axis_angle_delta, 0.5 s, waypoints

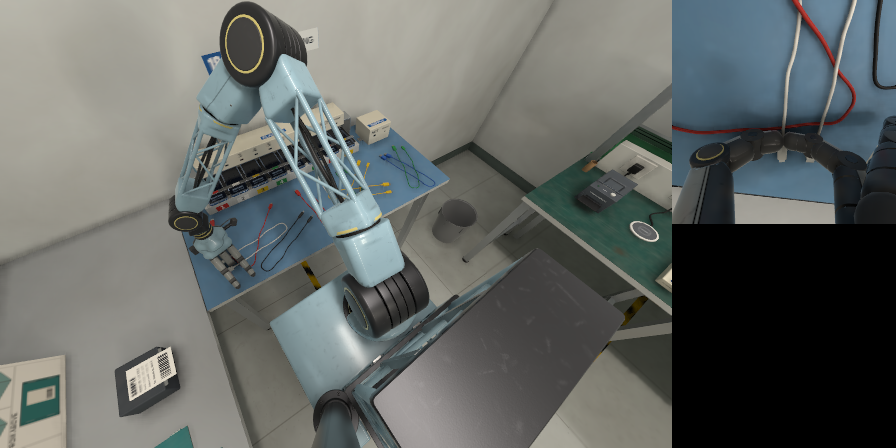R 527 281 806, -8 -1 -100, -98 -17 8, 0, tips 0 -13 158, 30 125 157, 0 8 160, -30 125 157. Base. Camera -3 164 1630, 44 -31 -85, -57 -82 0

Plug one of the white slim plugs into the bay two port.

position: 0.0 0.0 0.9; thumb: 0.0 0.6 -0.3; index: 0.0 -1.2 1.0; middle: 0.0 -1.0 -0.6; ring: 0.0 -1.3 1.0
base: 0.0 0.0 0.0
